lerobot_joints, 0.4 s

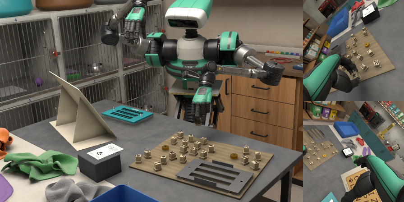R joints 127 38 -68 94 -96 107 -126, 479 -131 424, 0 0 -100, 100 0 0, 96, tips 15 -12 123, 21 106 124, 4 106 125, -13 107 122, -28 104 102. L joints 77 48 -65 110 50 -79 51, 560 143 95, 1 0 -100, -99 10 -1, 15, tips 15 -33 124, 24 -62 126, 6 -63 125, -10 -41 57, -22 -42 51. Torso joints 224. Base. Camera 1976 464 667, -89 -33 -32, -33 94 -6
{"right_j1.pos": 127.2, "right_j2.pos": 38.4, "right_j3.pos": -68.0, "right_j4.pos": 94.0, "right_j5.pos": -95.5, "right_j6.pos": 107.2, "right_j7.pos": -126.5, "right_grip.pos": 100, "right_thumb_x.pos": 14.9, "right_thumb_y.pos": -12.0, "right_thumb_z.pos": 123.1, "right_index_x.pos": 21.1, "right_index_y.pos": 105.6, "right_index_z.pos": 124.2, "right_middle_x.pos": 3.9, "right_middle_y.pos": 106.3, "right_middle_z.pos": 125.3, "right_ring_x.pos": -12.6, "right_ring_y.pos": 106.7, "right_ring_z.pos": 121.6, "right_little_x.pos": -28.2, "right_little_y.pos": 104.4, "right_little_z.pos": 102.2, "left_j1.pos": 76.7, "left_j2.pos": 48.4, "left_j3.pos": -64.7, "left_j4.pos": 109.9, "left_j5.pos": 50.0, "left_j6.pos": -78.7, "left_j7.pos": 50.7, "left_grip.pos": 16, "left_thumb_x.pos": 15.3, "left_thumb_y.pos": -32.6, "left_thumb_z.pos": 123.9, "left_index_x.pos": 23.9, "left_index_y.pos": -62.5, "left_index_z.pos": 125.6, "left_middle_x.pos": 6.1, "left_middle_y.pos": -62.9, "left_middle_z.pos": 125.0, "left_ring_x.pos": -9.6, "left_ring_y.pos": -41.3, "left_ring_z.pos": 57.0, "left_little_x.pos": -21.9, "left_little_y.pos": -41.8, "left_little_z.pos": 51.3, "t1.pos": 223.8, "forward.pos": 0.0, "left.pos": 0.0, "turn_left.pos": 0.0}

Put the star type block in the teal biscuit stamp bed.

{"right_j1.pos": 127.1, "right_j2.pos": 38.5, "right_j3.pos": -68.0, "right_j4.pos": 94.2, "right_j5.pos": -95.6, "right_j6.pos": 107.1, "right_j7.pos": -126.4, "right_grip.pos": 100, "right_thumb_x.pos": 14.9, "right_thumb_y.pos": -12.0, "right_thumb_z.pos": 123.1, "right_index_x.pos": 21.1, "right_index_y.pos": 105.6, "right_index_z.pos": 124.3, "right_middle_x.pos": 3.9, "right_middle_y.pos": 106.3, "right_middle_z.pos": 125.3, "right_ring_x.pos": -12.6, "right_ring_y.pos": 106.7, "right_ring_z.pos": 121.6, "right_little_x.pos": -28.2, "right_little_y.pos": 104.3, "right_little_z.pos": 102.2, "left_j1.pos": 78.2, "left_j2.pos": 35.6, "left_j3.pos": -69.5, "left_j4.pos": 118.0, "left_j5.pos": 45.2, "left_j6.pos": -88.3, "left_j7.pos": 62.5, "left_grip.pos": 1, "left_thumb_x.pos": 16.3, "left_thumb_y.pos": -47.4, "left_thumb_z.pos": 119.2, "left_index_x.pos": 22.6, "left_index_y.pos": -54.1, "left_index_z.pos": 123.1, "left_middle_x.pos": 6.0, "left_middle_y.pos": -55.2, "left_middle_z.pos": 122.1, "left_ring_x.pos": -10.6, "left_ring_y.pos": -42.2, "left_ring_z.pos": 56.1, "left_little_x.pos": -21.6, "left_little_y.pos": -41.9, "left_little_z.pos": 50.9, "t1.pos": 224.3, "forward.pos": 0.0, "left.pos": 0.0, "turn_left.pos": 0.0}
